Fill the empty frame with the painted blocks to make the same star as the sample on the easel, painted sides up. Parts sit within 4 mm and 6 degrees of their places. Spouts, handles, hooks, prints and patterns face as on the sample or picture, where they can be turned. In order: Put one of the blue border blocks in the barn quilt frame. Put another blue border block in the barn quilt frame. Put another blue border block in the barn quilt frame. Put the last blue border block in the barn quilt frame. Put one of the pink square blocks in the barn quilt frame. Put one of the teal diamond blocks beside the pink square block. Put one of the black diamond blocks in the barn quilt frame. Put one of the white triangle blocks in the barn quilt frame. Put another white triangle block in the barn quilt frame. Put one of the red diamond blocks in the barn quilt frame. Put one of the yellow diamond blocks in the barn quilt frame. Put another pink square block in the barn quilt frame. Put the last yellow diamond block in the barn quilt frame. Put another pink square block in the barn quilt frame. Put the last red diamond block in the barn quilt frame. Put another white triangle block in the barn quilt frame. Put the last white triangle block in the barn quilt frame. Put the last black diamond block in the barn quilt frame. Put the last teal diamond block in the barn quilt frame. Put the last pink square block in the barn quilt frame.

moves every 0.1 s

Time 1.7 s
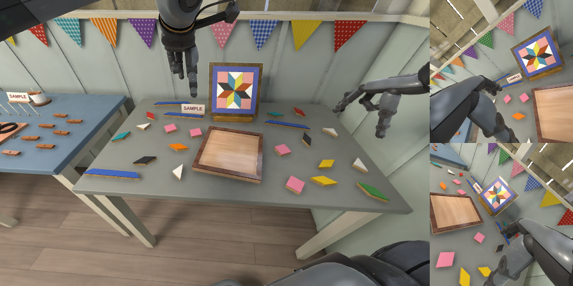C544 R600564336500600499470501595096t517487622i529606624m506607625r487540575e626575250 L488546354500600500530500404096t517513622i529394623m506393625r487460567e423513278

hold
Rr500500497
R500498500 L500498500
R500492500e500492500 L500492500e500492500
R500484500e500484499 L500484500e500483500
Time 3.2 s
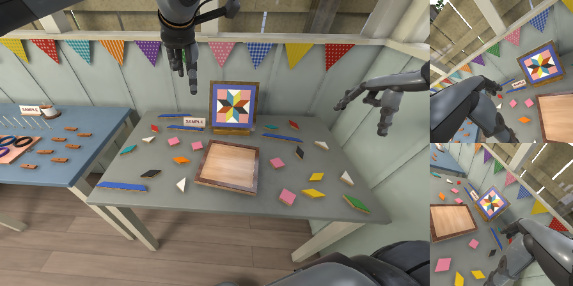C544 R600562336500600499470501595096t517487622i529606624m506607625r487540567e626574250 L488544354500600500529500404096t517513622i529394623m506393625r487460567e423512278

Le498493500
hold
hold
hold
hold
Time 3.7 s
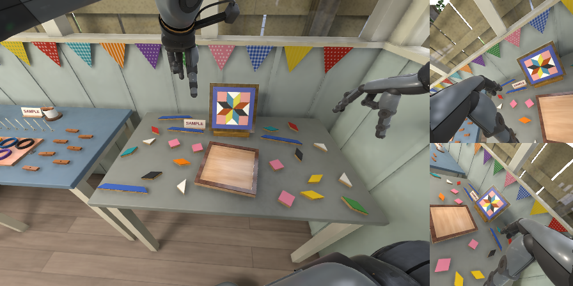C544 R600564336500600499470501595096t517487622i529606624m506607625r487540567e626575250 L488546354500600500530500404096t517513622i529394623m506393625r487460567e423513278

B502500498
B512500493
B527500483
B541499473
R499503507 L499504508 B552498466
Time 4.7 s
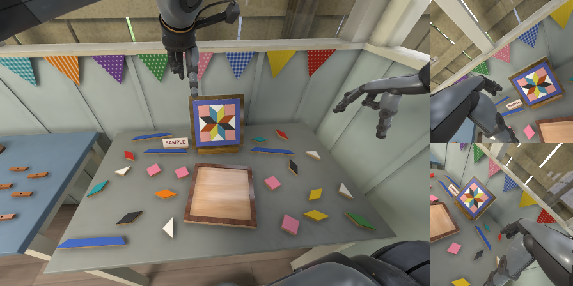C544 R600564335500600499470501595096t517487622i529606623m506607625r487540567e626575248 L488546353500600500530500404096t517513622i529394623m506393625r487460567e423513277

R500498496
L500497495
hold
hold
hold
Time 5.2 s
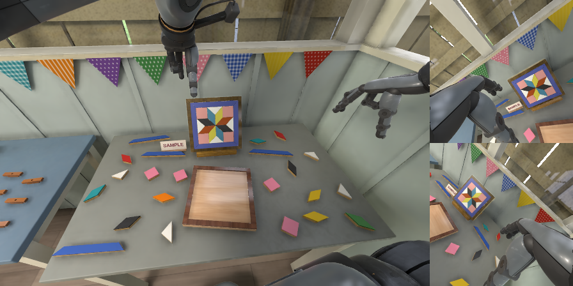C544 R599563336500600500470501595096t517487622i529606623m506607625r487540567e626575251 L488545354499600501530501404096t517513622i529394623m506393625r487460567e423513279

hold
hold
hold
hold
hold
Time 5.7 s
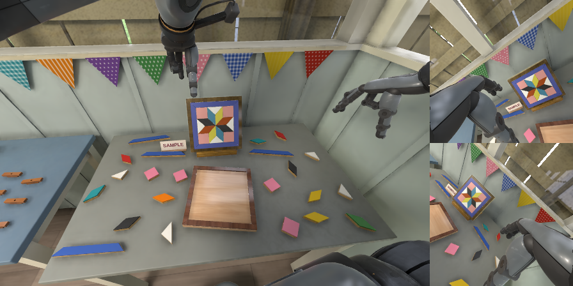C544 R600564336500600499470501595096t517487622i529606623m506607625r487540567e626575250 L488545354500600500530500404096t517513622i529394623m506393625r487460567e423513278

hold
L501502501500500498500
L505505499499499494500
L510508497498499488500
L515511495497498482500e490510501
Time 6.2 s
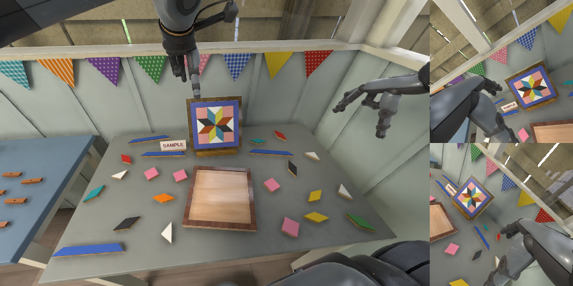C544 R599564335500600499470501595096t517487622i529606623m506607625r487540567e626575250 L490547353509600499530496405096t517513622i529394623m506393625r487460567e421515278

L519513493495495476500e487513500
L523513490493493470500e483518500
L526510488490491464500e480523499
L527504487486488459500e478526497
L525496486482484454500e475531495
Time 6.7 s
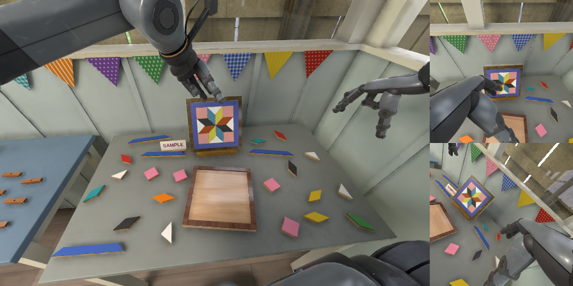C544 R600564335500600499470501595096t517487622i529606623m506607625r487540567e626575250 L505552347563577490532462413096t517513622i529394623m506393625r487460567e412525278

L520488487477480450500e473534492
L511481490471477447500e472535488
L500475496465474445500e473537485
L486472504460472444500e473539481
L471475511455471442500e472539476
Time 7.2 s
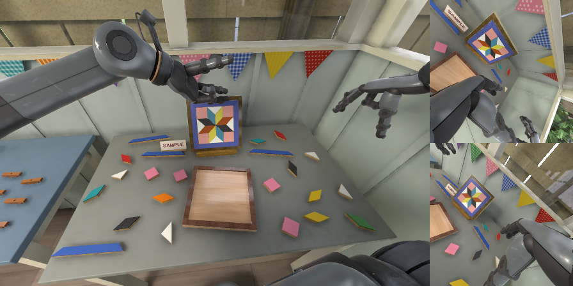C544 R600563335500600499470501595096t517487622i529606623m506607625r487540567e626575250 L510538344599489512494408462096t517513622i529394623m506393625r487460567e398543271

L456482518450471441500e474536472
L444494523447471441500
L434510525444471440500
L428528523443471440500
L426546517443471441500
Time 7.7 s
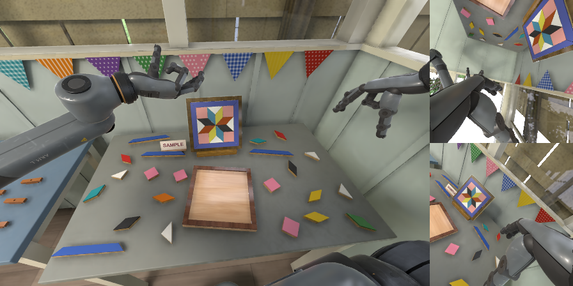C544 R600563335500600499470501595096t517487622i529606623m506607625r487540567e626575250 L478538359531465588410458515096t517513622i529394623m506393625r487460567e386561254

L428561508444471443500
L435572496447470446500
L442579485449468449500
L448581476453467454500
L455577469458466462500
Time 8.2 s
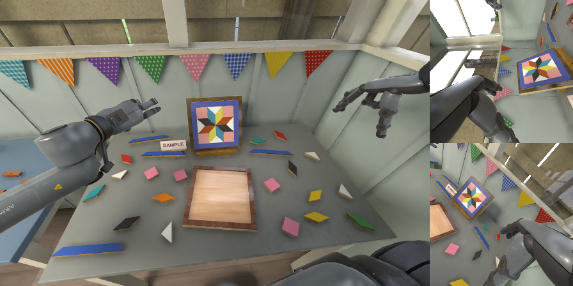C544 R600563336500600499470501595096t517487622i529606623m506607625r487540567e626575250 L443578356485556582421543456096t517513622i529394623m506393625r487460567e380569233

L461572464462466468500
L468563460466468474500
L475555458470471479500
L481547458473473484500
L485538461477477488500
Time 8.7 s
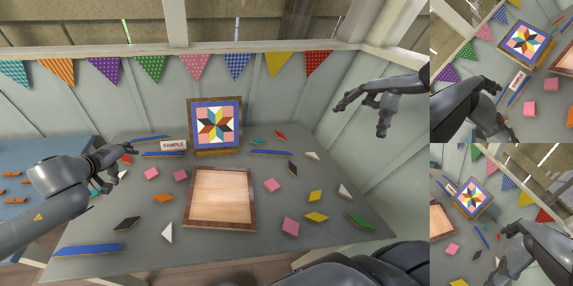C544 R600563336500600499470501595096t517487622i529606623m506607625r487540567e626575250 L427613333492596525481523405096t517513622i529394623m506393625r487460567e378570221

L488530466481481491500
L492522473486485493500
L495515480490489496500
L498508489494495498500
L499503496
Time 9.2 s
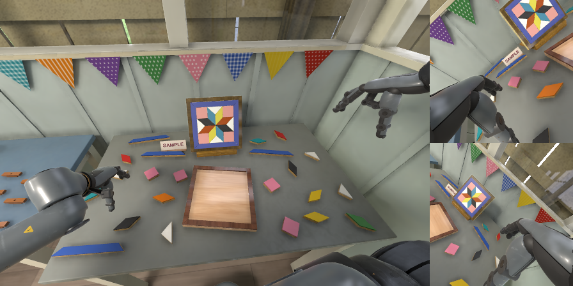C544 R600563336500600499470501595096t517487622i529606623m506607625r487540567e626575250 L423624320500600501506501400096t517513622i529394623m506393625r487460567e378569216

hold
hold
hold
hold
R500500500 L500500500500499500500
R499501503500500501500
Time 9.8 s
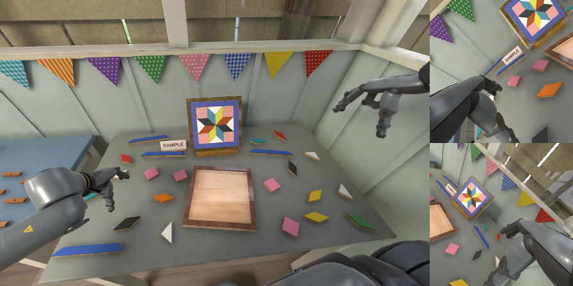C544 R599563336500600499470501595096t517487622i529606623m506607625r487540567e626575250 L423624319500600500507500400096t517513622i529394623m506393625r487460567e378568216

R498504507499501502500
R496507512499502503500e499502506
R494509517499503504500e497506512
R492512521499504506500e497505513
R490516525498504506500e497504515
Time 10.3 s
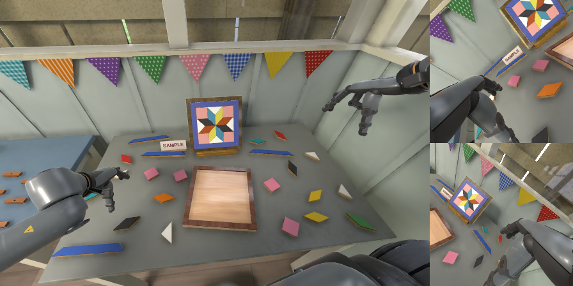C544 R597568343493600497474501597096t517487622i529606623m506607625r487540567e625576254 L423624319500600500507500400096t517513622i529394623m506393625r487460567e378569216

R488519529498505506500e496504518
R485521532497505507500e495504520
R482523534497506507500e494504522
R481526536497507506500e493504523
R480529537497507504500e492503525
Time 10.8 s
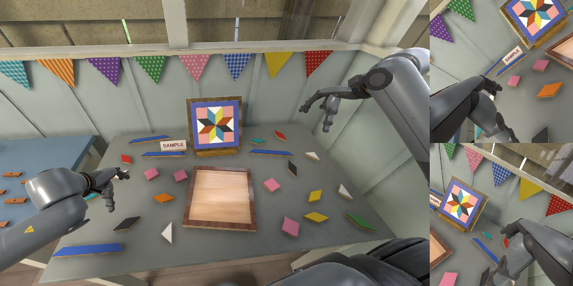C544 R587581362480598491485506599096t517487622i529606623m506607625r487540567e622578266 L423624319500600500507500400096t517513622i529394623m506393625r487460567e378569216

R478531538497508503500e492501525
R478533537497508502500e491500525
R479534536497508501500e491499524
R481534534498509500500e490498524
R483534532499509498500e491496522
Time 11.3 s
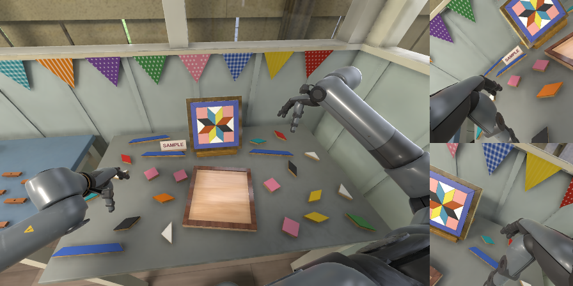C544 R576599381477597488500512599096t517487622i529606623m506607625r487540567e617577279 L423624319500600500507500400096t517513622i529394623m506393625r487460567e378569216

R486533529500508496500e491495520
R489531527501507495500e491493520
R493528526502507495500e491493518
R497526523502507494500e492493516
R500523521503506494500e493492514
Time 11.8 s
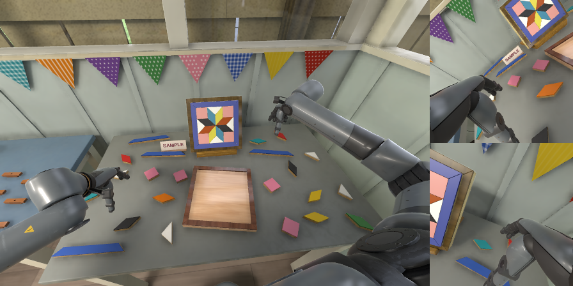C544 R572615395486599492514510598096t517487622i529606623m506607625r487540567e612573290 L423624319500600500507500400096t517513622i529394623m506393625r487460567e378569216

R503520519503505493500e493491514
R505516516503504494500e495491510
R507513514504504494500e496491509
R508509512504503494500e497493506
R507507510503503495500e496496506
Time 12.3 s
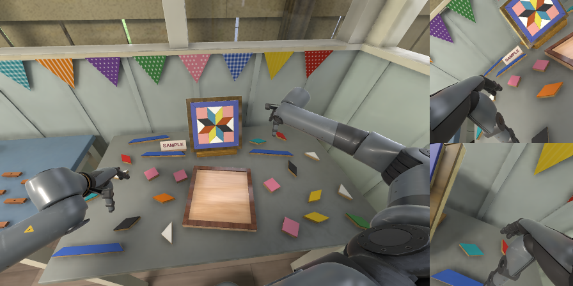C544 R576623403497600498521503598096t517487622i529606623m506607625r487540567e609569296 L423624319500600500507500400096t517513622i529394623m506393625r487460567e378569216

R505505507502502497500e497496505
R503504505502501498500e498497504
R503502503e499498503
hold
hold
hold
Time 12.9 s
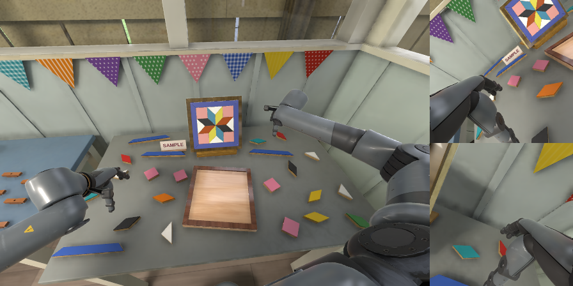C544 R577624405500600500523500597096t517487622i529606623m506607625r487540567e608567298 L423624319500600500507500400096t517513622i529394623m506393625r487460567e378569216

hold
L497502493t500496501i500504501m500504500
L492506484t500490502i499509501m500510500
L486510472t500489501i499511501m500512500
L481513463501501500500t500488501i499512500m500512500
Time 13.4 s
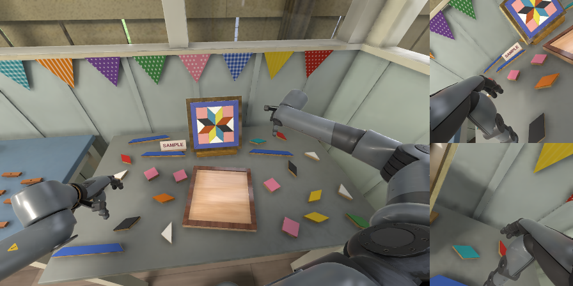C544 R577624405499600500523500597096t517487622i529606623m506607625r487540567e608567297 L420627313500600500507500400085t517504624i528403625m506402625r487460567e377564209

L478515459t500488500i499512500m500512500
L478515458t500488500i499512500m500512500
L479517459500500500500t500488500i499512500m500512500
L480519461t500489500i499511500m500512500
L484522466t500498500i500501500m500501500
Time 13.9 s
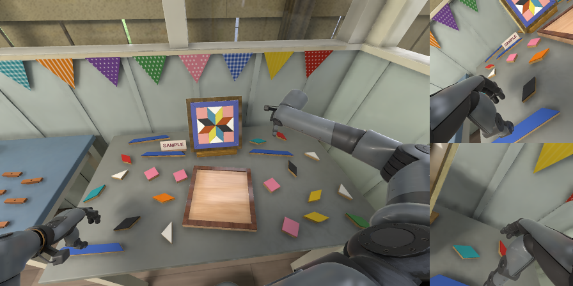C544 R577624405499600500523500597096t517487622i529606623m506607625r487540567e608567298 L407637289500600501507501400047t517486624i526423625m506422625r487460567e381537198

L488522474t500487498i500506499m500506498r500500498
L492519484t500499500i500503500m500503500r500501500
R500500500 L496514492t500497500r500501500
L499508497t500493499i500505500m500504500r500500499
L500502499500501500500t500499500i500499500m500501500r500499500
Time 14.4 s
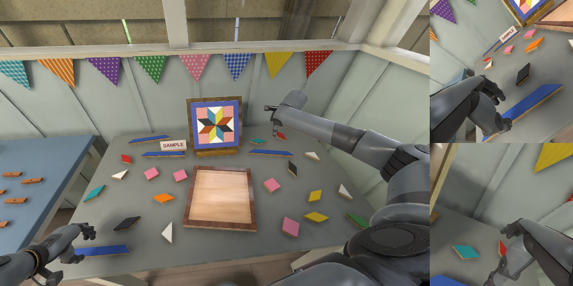C544 R577624405500600500523500597096t517487622i529606623m506607625r487540567e609567298 L405644283500600501507501400035t517478623i526427625m506426624r487460566e382537196

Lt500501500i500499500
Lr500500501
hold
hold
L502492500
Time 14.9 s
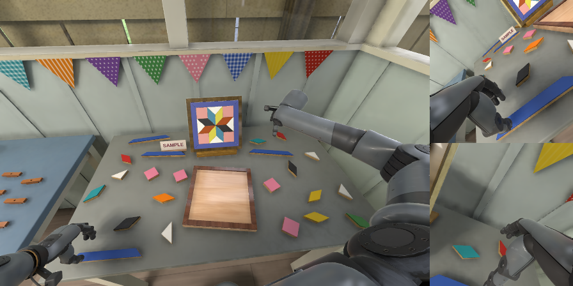C544 R577624405500600500523500597096t517487622i529606623m506607625r487540567e609567298 L405644283501600501506501400039t517481623i526426625m506426624r487460567e382537197

L506486500
L519485497
L531488494500499500500
L531500492
L524511493
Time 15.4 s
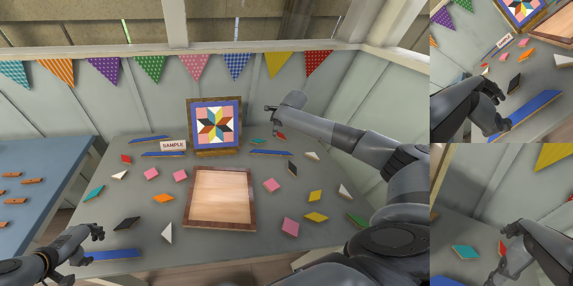C544 R577624405499600500523500597096t517487622i529606623m506607625r487540567e608567298 L415639281500600501507501400039t517481623i526425625m506426624r487460567e382532199

L513515495
L506512498
L502507500
hold
hold
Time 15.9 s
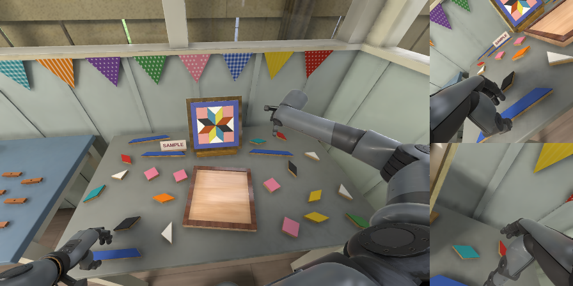C544 R577624405500600500523500597096t517487622i529606623m506607625r487540567e609567298 L419644280500600501507501400039t517481623i526425625m506426624r487460567e381545192

hold
L501509499t500497500i500503500m500502500
L504517499t500496500i500502500m500501500e500527495
L503515500t501487498i500506499m500506499r500500498e500523495
L501509500t500499500i500501500m500500501r500500501e500513497
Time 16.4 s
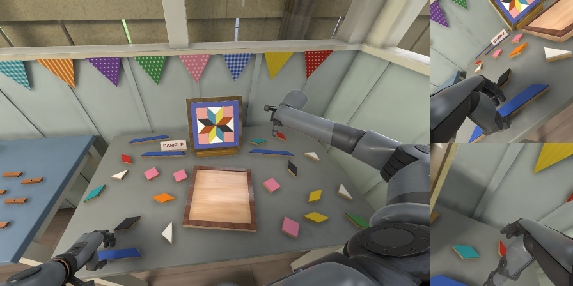C544 R577624405500600500523500597096t517487622i529606623m506607625r487540567e609567298 L420650280501600501507501400028t517474623i526429624m506429624r487460566e381553191

Lt500492498i500505499m500505499r500500499
Lt499504501i500499501m500500501r500500501
L500500500
hold
hold
Le503508492
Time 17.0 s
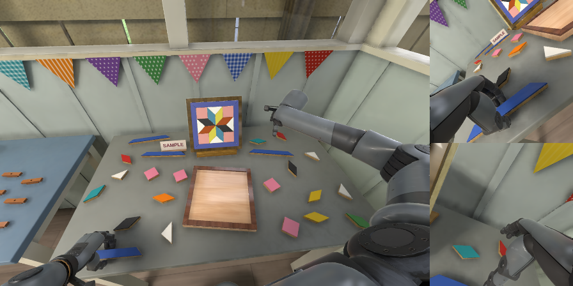C544 R577624405500600500523500597096t517487622i529606623m506607625r487540567e609568298 L420650280501600501507501400031t516477623i526429625m506430625r487460567e381554190

Le506515486
L501500499e508519484
Le510521481
Le512523481
Le515526481
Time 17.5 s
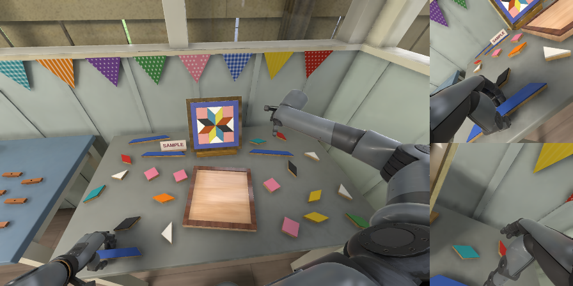C544 R577624405500600500523500597096t517487622i529606623m506607625r487540567e609568298 L420650280501600501507501400031t516477623i526429625m506430625r487460567e386565181

Le516526482
Le518526482
L500501499e521528482
Le524529484
L501500500499500500500e526531486
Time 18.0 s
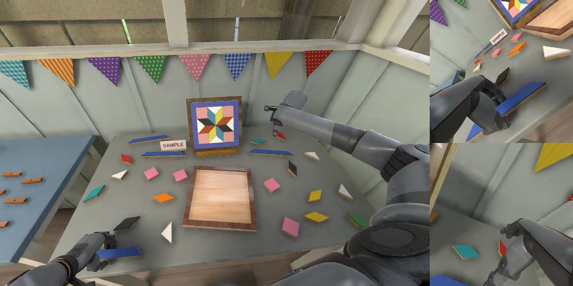C544 R577624405499600500523500597096t517487622i529606623m506607625r487540567e609567298 L420650280500600501507501400031t516477623i526429625m506430625r487460567e396579171

Le528531488
L501500500500500500500e530529489
Le532528491
Le535528493
Le537528496
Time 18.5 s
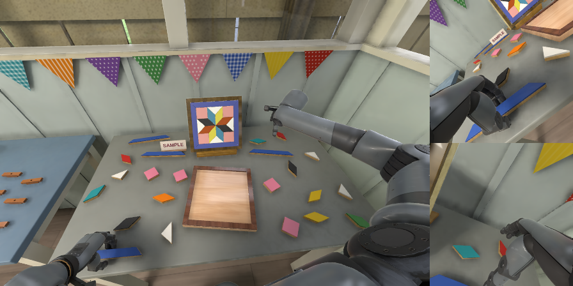C544 R577624405500600500523500597096t517487622i529606623m506607625r487540567e608568298 L420650280501600501507501400031t516477623i526429625m506430625r487460567e413595166

L501500500e539527499
Le540526502
Le541524505
Le542523508
L500500500500500500500e543521511
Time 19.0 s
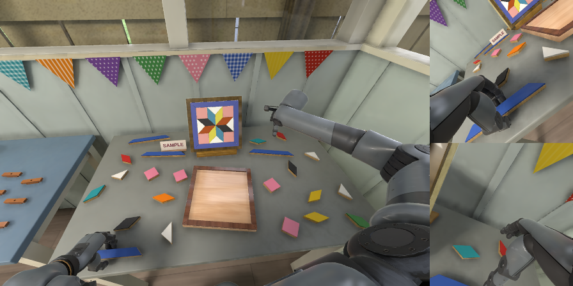C544 R577624405500600500523500597096t517487622i529606623m506607625r487540567e608567298 L420650280500600501507501400031t516477623i526429625m506430625r487460567e435608167

L501500500t500497500i500505499m500504499e541517513
Lt500495500i499507499m500506499e526510510
hold
Lt500496500i500504500m500505500
Lt500501500i500499500m500504500
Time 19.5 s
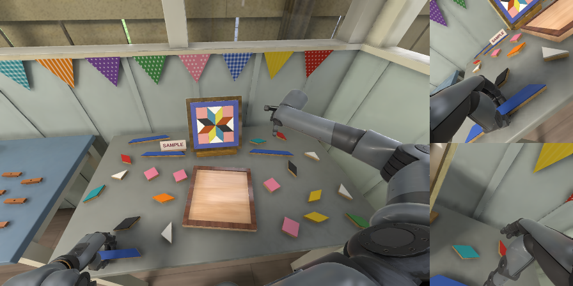C544 R577624405499600500523500597096t517487622i529606623m506607625r487540567e608567298 L420650280500600501507501400022t516473624i525435624m506435624r487460567e446613171

Lt501498499i500501500m500500499
L500499500t501495499r500500497
L501491502m500499500e503503505
L502481505i500502499m500502500r500500497e530514523
L505476514r500500497e552524547
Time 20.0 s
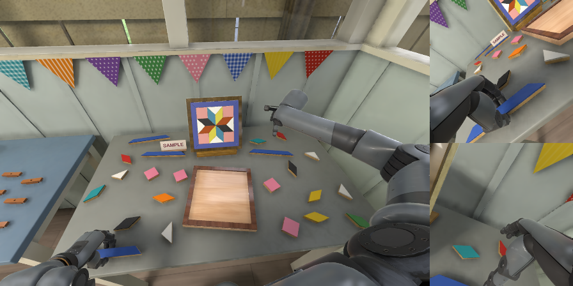C544 R577624405500600500523500597096t517487622i529606623m506607625r487540567e609567298 L421646281500600501508501400021t517472623i525434625m506434624r487460564e452615175

L509474522500501499500t500497499i500503499m500503499e537522552
L512476530r500499498e500516540
L514485539499502500500t500496499r500499498e466512529
R498499499500500499500 L516493546e450510528
L518498548500501500500e449506531
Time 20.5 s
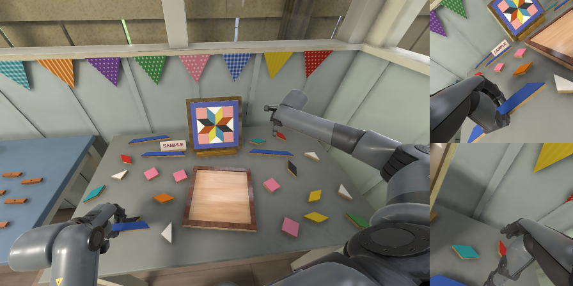C544 R577624405500600500523500597096t517487622i529606623m506607625r487540567e608568298 L428637298501600500505500400021t517473623i525435624m506435624r487459560e448624196

L522500548501501500500e458503535
L527500547501502500500e477503540
L531500544e484500540
L536500540501502500500e490499538
L539500533501502500500e494498534
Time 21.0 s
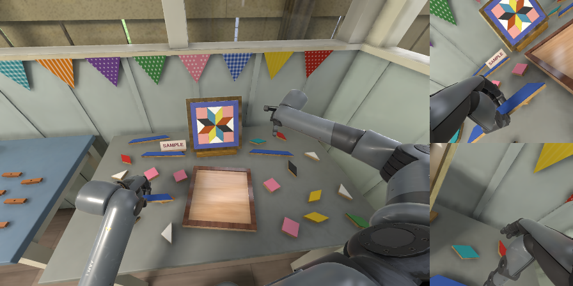C544 R577624405500600500523500597096t517487622i529606623m506607625r487540567e608568298 L442637322501600500502500400021t517473623i525435624m506435624r487459560e434625217

L545500526501502500500e496497530
L549499517501502500500e497496525
L552499507500502500500e498497519
L553500498500503500500e505499513
L552500490e503499509
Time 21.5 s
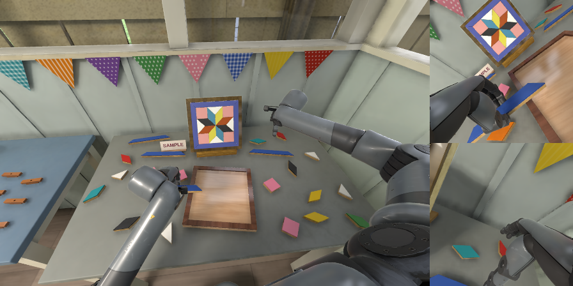C544 R577624405500600500523500597096t517487622i529606623m506607625r487540567e608568298 L469637330500600500498500400021t517473623i525435624m506435624r487459560e434623230

L550499483501502499500e502500505
L547499478e498499506
L546499474500502499500e502499505
R500499500 L545499472500502500500e501498507
L543500471e504499507
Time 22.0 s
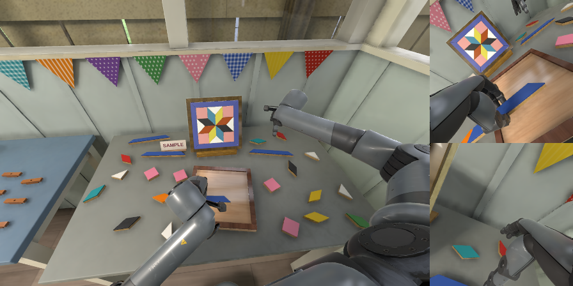C544 R577624405500600500523500597096t517487622i529606623m506607625r487540567e608567298 L495636318501600501495501400021t517473623i525435624m506435624r487459560e435623233

L538502474500501500500
L531503478499502500500
L521504485
L512504491
L505503497500500499500
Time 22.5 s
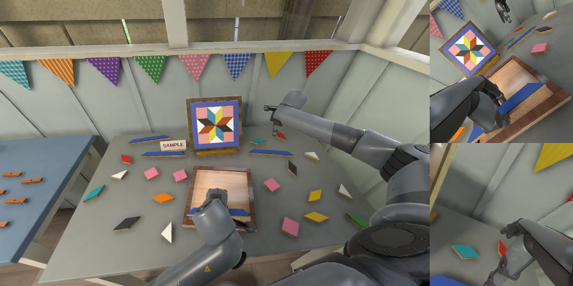C544 R577624405500600500523500597096t517487622i529606623m506607625r487540567e608567298 L509638308500600501493501400021t517473623i525435624m506435624r487459560e440624233

hold
L499500500
hold
hold
L501506500501501503500
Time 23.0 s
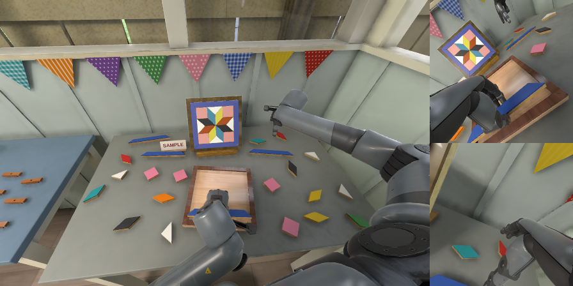C544 R577624405500600500523500597096t517487622i529606623m506607625r487540567e608567298 L510638308501600501493501400021t517473623i525435624m506435624r487459560e440624233

L502513499501502505500
L502513499
L501509498
L500505497
L499502495
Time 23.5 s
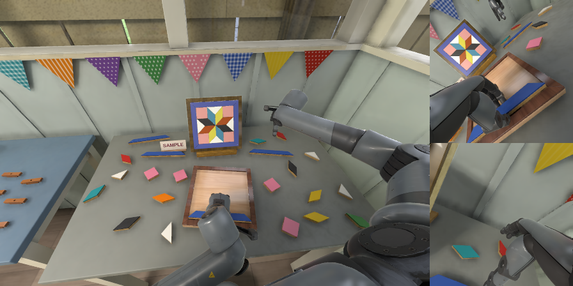C544 R577624405500600500523500597096t517487622i529606623m506607625r487540567e608567298 L510644307497600502492502400021t517473623i525435624m506435624r487459560e439624232

hold
hold
hold
Lt500498500i500501500m500501500
L500501499t500499500i500500501m500501500
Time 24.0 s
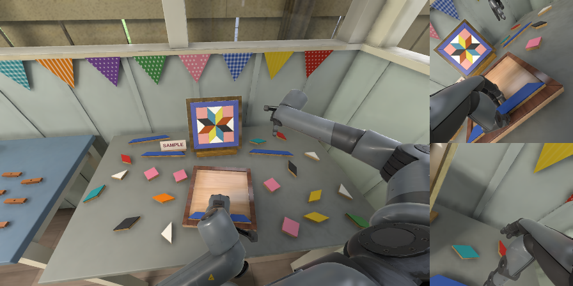C544 R577624405500600500523500597096t517487622i529606623m506607625r487540567e608567298 L510644306497600502492502400021t517472623i525435624m506435624r487459560e439624232

Lt500501500i500499500m500499500
Lt500502500i500499500m500498500
L500499500t500504500i500498499m500498499
L500495500t500505500i500497499m500497499
L499484500t500505500i500497500m500497500
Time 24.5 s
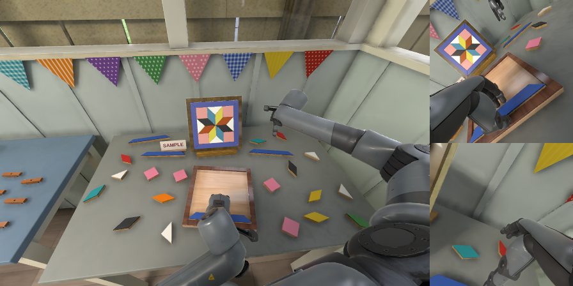C544 R577624405500600500523500597096t517487622i529606623m506607625r487540567e608567298 L510642306496600502492501400028t517476623i525432624m506432624r487459560e439624232

L499475500500500499500i500497500m500497500r500501503
L500477500499500498500r500501504
L500483500498500497500m500498500r500501505e503499506
L500491501i500499500
Lr500500502
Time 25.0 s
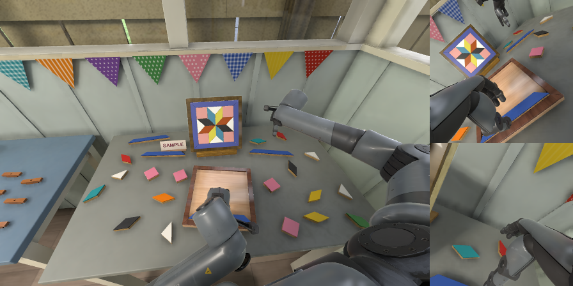C544 R577624405500600500523500597096t517487622i529606623m506607625r487540567e608567298 L510633306500600500492500400033t517478623i526429624m506429624r487460565e441623234

hold
Lr500500501
hold
B500500492
B501500478
R501500499 B501500460
R503500499 L502500499 B502500446
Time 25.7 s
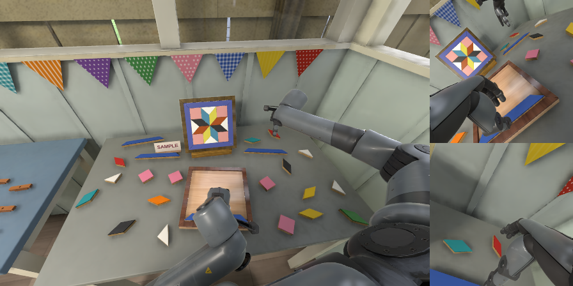C544 R578624405501600500523500597096t517487622i529606623m506607625r487540567e609567298 L510633306500600500492500400033t517478623i526429624m506428624r487460566e442623234

B502500437
R502500500 B502500431
R501500500 L500500500 B502500429
R500499499500501500500 B502500431
B501500436
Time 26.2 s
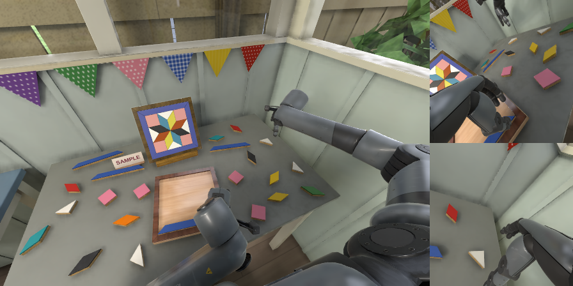C544 R578624405500600500524500597096t517487622i529606623m506607625r487540567e609567298 L510633306500600500492500400033t517478623i526429624m506428624r487460566e441623235

R499500500500500500500 B501500445
B500500458
R498499500 B500500473
R497499500 L498500500 B500500488
R496499501 L497500500
